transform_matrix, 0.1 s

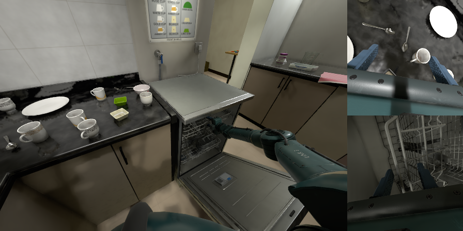R 695 -435 669, 93 8 -35, -34 -11 -93, 52. L 447 461 1043, 52 45 -72, 75 -64 15, 110. Base. Head -14 37. Camera 114 -21 1225, 78 -19 -60, -24 -97 0
right matrix: 0.110 -0.342 0.933 0.695 -0.991 -0.105 0.078 -0.435 0.072 -0.934 -0.350 0.669; gripper: 0.052
left matrix: 0.396 0.755 0.523 0.447 0.622 -0.640 0.452 0.461 0.675 0.146 -0.723 1.043; gripper: 0.110
base: 0.000 0.000 0.000
head: -0.245 0.645

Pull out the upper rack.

right matrix: 0.106 -0.342 0.934 0.700 -0.992 -0.103 0.075 -0.434 0.070 -0.934 -0.350 0.669
head: -0.242 0.645
